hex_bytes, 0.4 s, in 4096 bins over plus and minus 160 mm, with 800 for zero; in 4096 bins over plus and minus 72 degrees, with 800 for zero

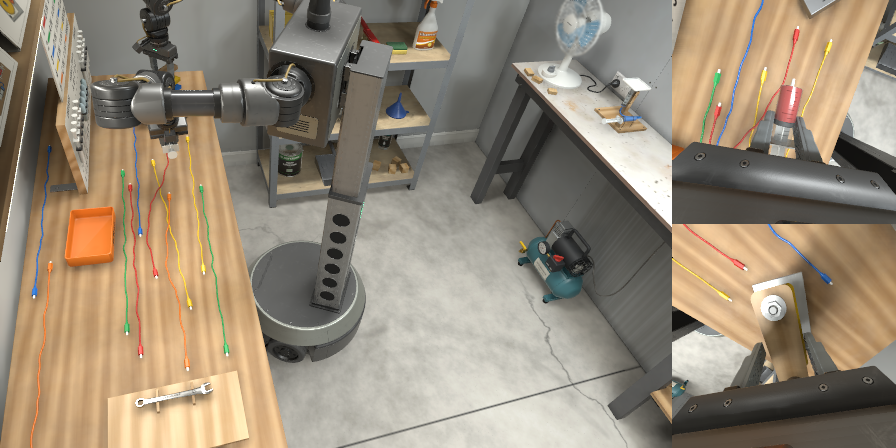R -496 1016 1606, 0 100 0, -92 0 40, 54. L -409 1058 1283, -13 94 32, 92 0 39, 27. Base. Camera 2050, 9 73 68, 99 -12 0

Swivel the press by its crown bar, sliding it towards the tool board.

7B88125E88027FF8F3C77800800800800800800D52800800800
